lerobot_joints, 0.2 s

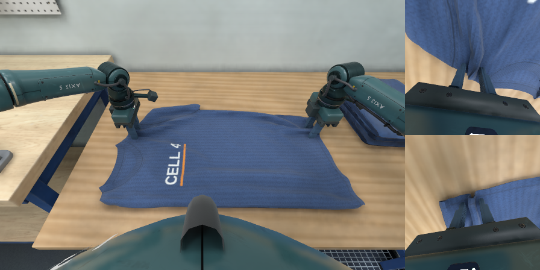R joints 62 46 -61 69 -110 90 -73, 546 -369 815, 0 0 -100, -100 0 0, 30. L joints 88 36 -107 77 -87 72 -50, 542 227 815, 0 -1 -100, -100 0 0, 30. Torso joints 354. Base. Head 0 48. Camera 107 0 1280, 67 0 -74, 0 -100 0
{"right_j1.pos": 61.7, "right_j2.pos": 46.4, "right_j3.pos": -61.2, "right_j4.pos": 68.6, "right_j5.pos": -110.4, "right_j6.pos": 89.6, "right_j7.pos": -72.7, "right_grip.pos": 27, "left_j1.pos": 87.9, "left_j2.pos": 36.4, "left_j3.pos": -106.7, "left_j4.pos": 76.6, "left_j5.pos": -87.0, "left_j6.pos": 71.7, "left_j7.pos": -50.2, "left_grip.pos": 27, "t1.pos": 354.1, "forward.pos": 0.0, "left.pos": 0.0, "turn_left.pos": 0.0, "pan.pos": -0.1, "tilt.pos": 48.1}

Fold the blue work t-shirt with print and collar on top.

{"right_j1.pos": 61.1, "right_j2.pos": 47.1, "right_j3.pos": -61.2, "right_j4.pos": 69.7, "right_j5.pos": -110.1, "right_j6.pos": 89.8, "right_j7.pos": -72.3, "right_grip.pos": 23, "left_j1.pos": 88.0, "left_j2.pos": 36.9, "left_j3.pos": -107.2, "left_j4.pos": 78.0, "left_j5.pos": -87.6, "left_j6.pos": 71.6, "left_j7.pos": -49.1, "left_grip.pos": 23, "t1.pos": 353.8, "forward.pos": 0.0, "left.pos": -0.3, "turn_left.pos": 0.0, "pan.pos": -0.1, "tilt.pos": 48.0}
